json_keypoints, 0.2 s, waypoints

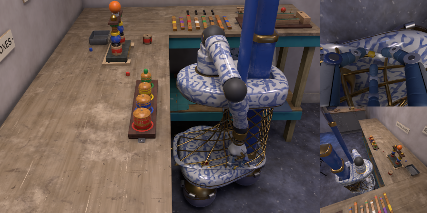R -80 181 313, 0 0 -100, 97 -25 0, 34, tips 0 -25 147, 22 12 146, -21 12 146. Base. Camera 252 1452 1517, 4 -83 -55, -100 -3 -2
{"arm": {"points": [-80.0, 181.2, 432.6, -105.7, 187.5, 312.5, -53.4, 174.3, 312.7], "thumb": [0.0, -25.2, 146.5], "index": [21.8, 12.5, 146.3], "middle": [-21.2, 12.4, 146.4]}, "base": [0.0, 0.0, 0.000]}

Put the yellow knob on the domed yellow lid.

{"arm": {"points": [-84.2, 170.0, 428.4, -110.2, 175.4, 308.3, -57.3, 163.9, 308.5], "thumb": [0.0, -24.7, 146.3], "index": [22.0, 12.6, 146.4], "middle": [-21.6, 12.2, 146.6]}, "base": [0.0, -0.1, 0.000]}
